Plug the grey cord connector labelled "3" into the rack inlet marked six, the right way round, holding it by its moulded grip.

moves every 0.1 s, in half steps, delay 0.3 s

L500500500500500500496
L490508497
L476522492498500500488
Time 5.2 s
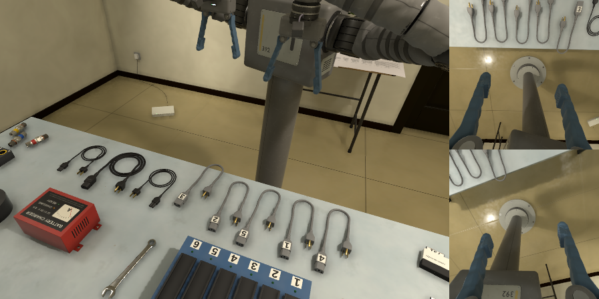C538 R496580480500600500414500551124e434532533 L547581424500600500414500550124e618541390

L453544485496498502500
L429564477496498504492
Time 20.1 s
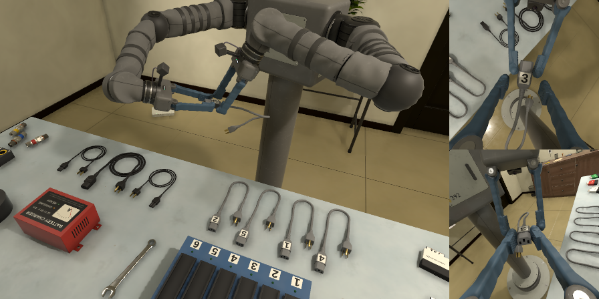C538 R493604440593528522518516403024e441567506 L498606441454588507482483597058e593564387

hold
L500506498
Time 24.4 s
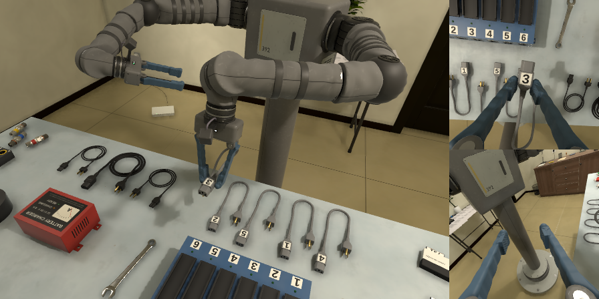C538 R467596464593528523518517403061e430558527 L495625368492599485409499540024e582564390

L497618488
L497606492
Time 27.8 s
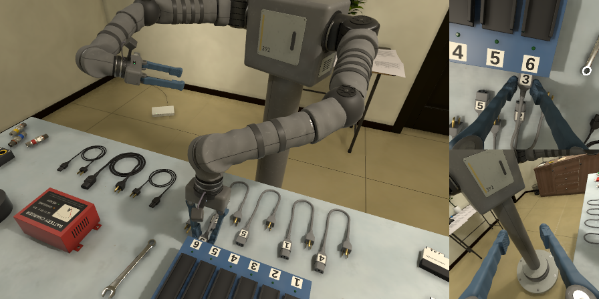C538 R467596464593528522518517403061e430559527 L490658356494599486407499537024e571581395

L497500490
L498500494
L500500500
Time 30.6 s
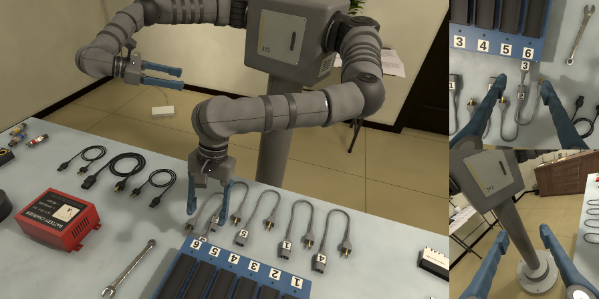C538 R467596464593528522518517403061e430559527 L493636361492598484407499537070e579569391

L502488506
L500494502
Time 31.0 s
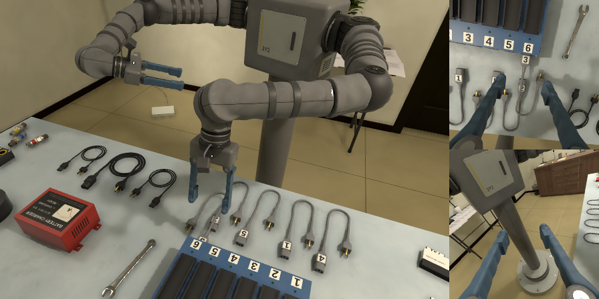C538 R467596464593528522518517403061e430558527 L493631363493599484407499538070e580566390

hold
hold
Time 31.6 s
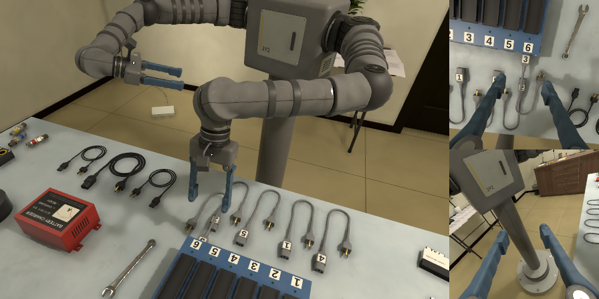C538 R467596464593528522518517403061e430558527 L493631363493599485407499537070e580566390

hold
hold
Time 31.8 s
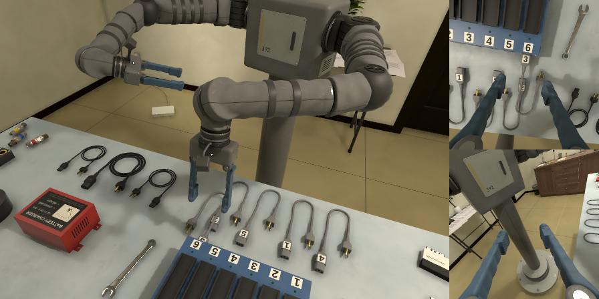C538 R467596464593528522518517403061e430558527 L493631363493599485407499537070e580566390

hold
hold
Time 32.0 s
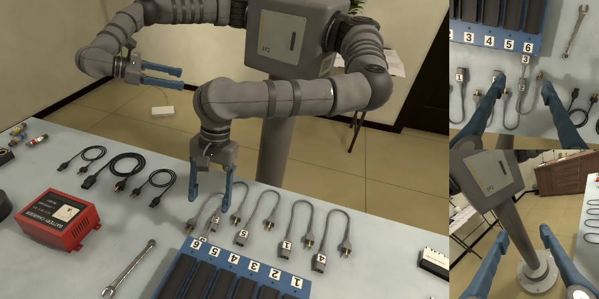C538 R467596464593528522518517403061e430558527 L493631363493599485407499537070e580566390

done
